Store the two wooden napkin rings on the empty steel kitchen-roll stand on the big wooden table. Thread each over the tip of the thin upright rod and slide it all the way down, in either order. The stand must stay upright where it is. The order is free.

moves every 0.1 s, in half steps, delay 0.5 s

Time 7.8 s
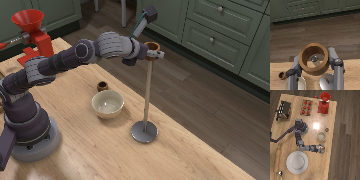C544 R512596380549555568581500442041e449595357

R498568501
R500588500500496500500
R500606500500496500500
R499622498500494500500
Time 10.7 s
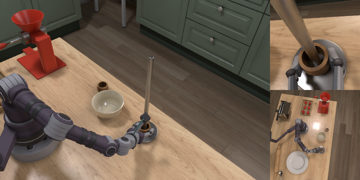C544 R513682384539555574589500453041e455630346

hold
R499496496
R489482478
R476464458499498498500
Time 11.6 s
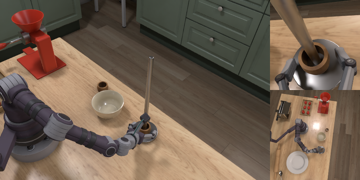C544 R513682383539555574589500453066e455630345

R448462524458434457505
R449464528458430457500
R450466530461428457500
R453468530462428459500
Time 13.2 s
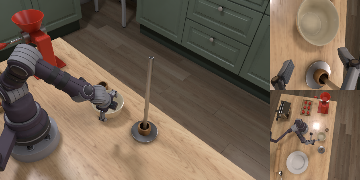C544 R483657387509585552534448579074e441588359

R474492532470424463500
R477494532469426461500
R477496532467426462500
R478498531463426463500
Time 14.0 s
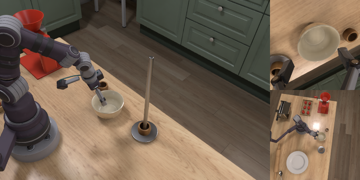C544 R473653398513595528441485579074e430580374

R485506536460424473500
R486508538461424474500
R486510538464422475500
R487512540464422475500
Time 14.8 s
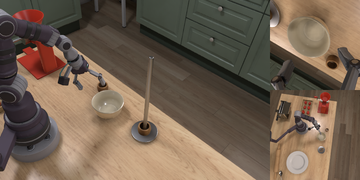C544 R467653409536593505407536502074e425579380

R495524544461424471500
R496526545461424471500
R496528545460424470500
R497532547459426468500
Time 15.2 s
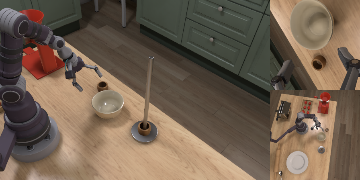C544 R465656416547588505423544454074e431581384

R500534547459426468500
R500536547460430467500
R502536543462434469500
R503532538467444472500
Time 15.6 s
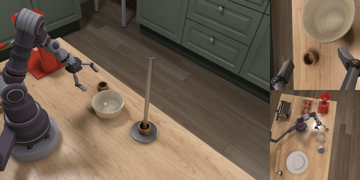C544 R464659422557582508453540421074e437586393

R503526530475456476500
R502516519485474486500e503526520
hold
R500502503499496498500
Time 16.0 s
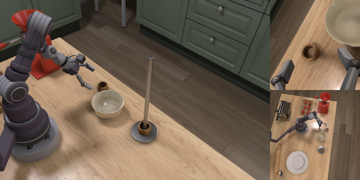C544 R463665431567573517503520402074e438593404

hold
hold
hold
R510516503
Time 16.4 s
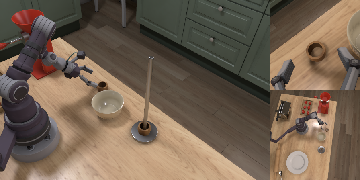C544 R464670436571566525532501405074e437600411

R519532506
R529546508
R529550508
R527548510
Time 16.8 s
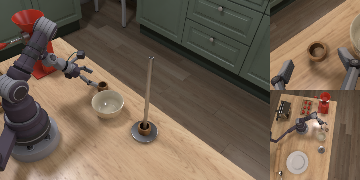C544 R464670437571566526534500406074e438601411

R524544509
R522540509
R519536506
R512524503
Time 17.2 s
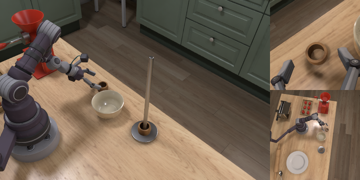C544 R467675438571566525534500406074e439604412

hold
hold
R500500500500500500460
R500500500500500500460
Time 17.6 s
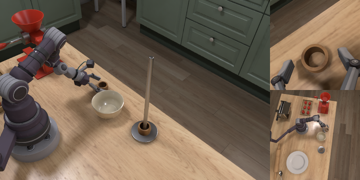C544 R471683439571566525534500406074e442611414

R500500500500500500460
R500500500500500500460
R500500500500500500462
hold
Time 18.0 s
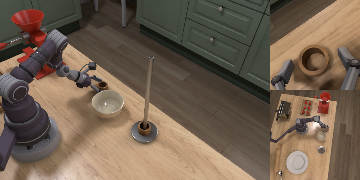C544 R472685439571566526534500406074e443613414

hold
hold
hold
hold
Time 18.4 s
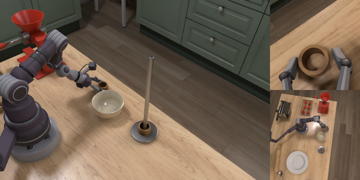C544 R472685439571566526534500406053e443613414

R500472500
R501444502
R514418502500504500500
R531408504499510498500
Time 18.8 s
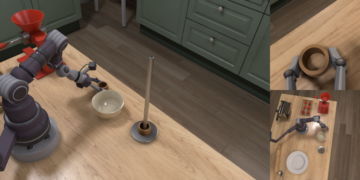C544 R472685439571566526534500406046e443613414

R558404507499520498500e505442459
R578402507498526497500e507458462
R590398503499532496500
R590394497499532496500
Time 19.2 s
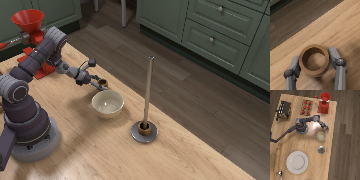C544 R472680440571566526534500406046e443610413

R584388489502534496500
R578386484500534497500
R569388479500534497500e482494509
R561396475500530497500e477502520
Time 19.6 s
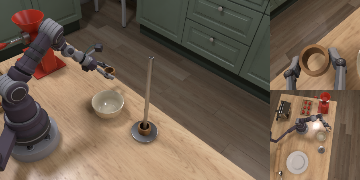C544 R480666440573566518525499403046e443600407

R550408473502526496500e480508523
R538420474502522496500e484514525
R531428472500520497500e488518524
R529430468500520497500e494524522
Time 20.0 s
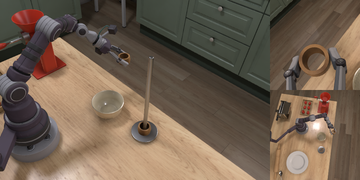C544 R496645439576565502503499400046e442596404

R527426462500520497500e505526516
R527422455500522497500e518526507
R525418444500524497500
R522414429499526498500
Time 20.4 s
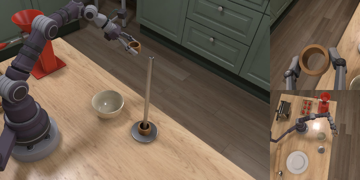C544 R504632435576564492490499401046e439597407

R519416411499528498500
R513420398497530500500
R507428385497532500500e512464456
R502438376498532497500e490452460
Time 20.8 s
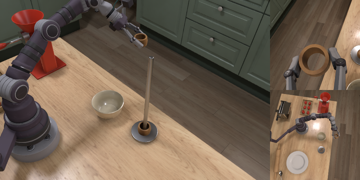C544 R508620429575563483478500402046e439601410

R496454374499530498500e467444470
R492468376499526498500
R491482394499522498500
R491492417499516498500
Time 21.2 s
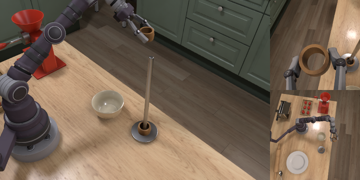C544 R512604414572563471462500408046e446601405

R493498450
R496500475498504501500
hold
hold
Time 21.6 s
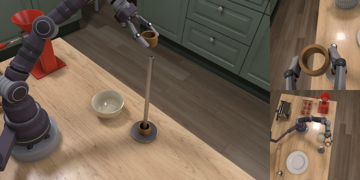C544 R512597393567562459447500415046e443593399

hold
R509504498
R516508498
R518518497
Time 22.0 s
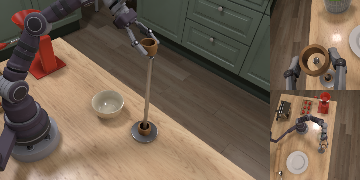C544 R511596385564562455442500418046e439589397

R512528499
R506540498
R503548500
R500564500501504502500
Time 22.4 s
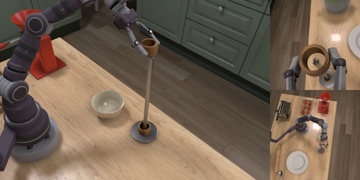C544 R511596384564562454442499418046e440589397

R498578501501506502500
R498600501502512503500
R500616500504516505500
R500628500504522505500
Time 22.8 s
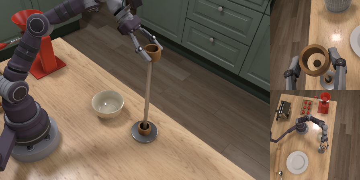C544 R513601384564562454442500418046e440590397

R499632498505526504500
R497634500505526504500
R497634500504528502500
R498634501502526503500
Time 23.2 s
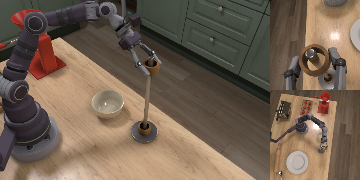C544 R514615384562562452439500421046e438590399

R498632501501526502500
R499630498501524502500
R499624498500520500500
R500606500500514500500
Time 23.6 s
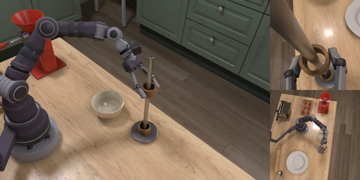C544 R514637384553565445428500430046e442595404

R498586501500510500500
R498562501
R498542501
R500524500
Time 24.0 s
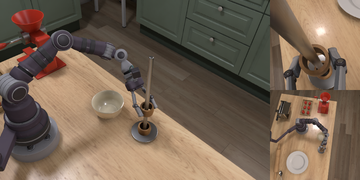C544 R514656384545565439420500440046e449608407

hold
hold
hold
R500502500501500502520
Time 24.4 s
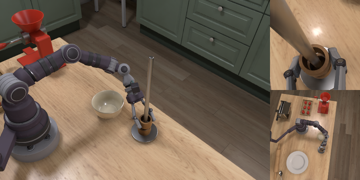C544 R513672384540565436415500447046e453620407

hold
R500500500
hold
hold
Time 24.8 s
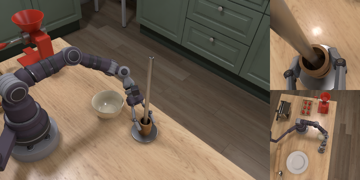C544 R513675384540565436415500447046e454622407

hold
R500498503
R492488516
R480474533500500500512
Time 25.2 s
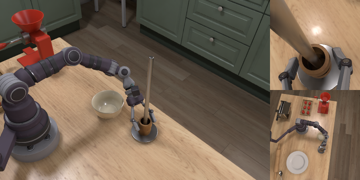C544 R513675384540566436415500447058e454622407

R468462551
R461454561500500500526
R459454568
R457458567
R463466560
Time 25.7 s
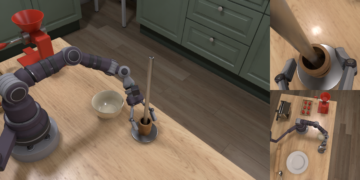C544 R513675385540566436415499447066e453622407

R470474547
R482484529
R491494514500500500500
R496498505
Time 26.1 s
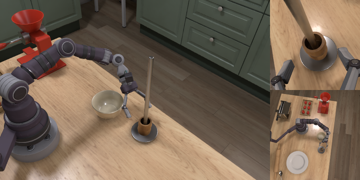C544 R507668394540566436415500447078e448617412

hold
hold
hold
hold
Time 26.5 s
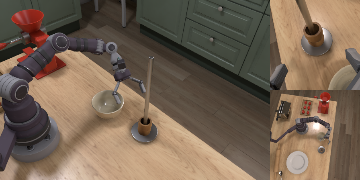C544 R502663402540566436415500447092e443615415

hold
hold
hold
hold
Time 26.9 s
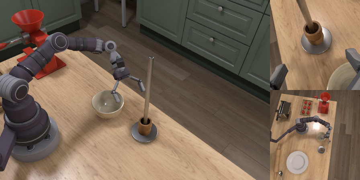C544 R501662403540566436415500447092e443615415

hold
hold
hold
hold
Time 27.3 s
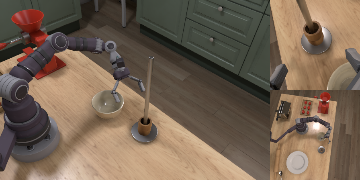C544 R501662403540566436415500447092e443615415

hold
hold
hold
hold
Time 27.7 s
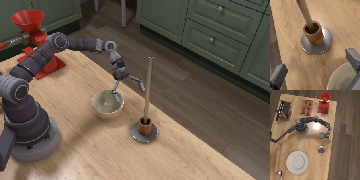C544 R501662403540566436415500447092e443615415

done
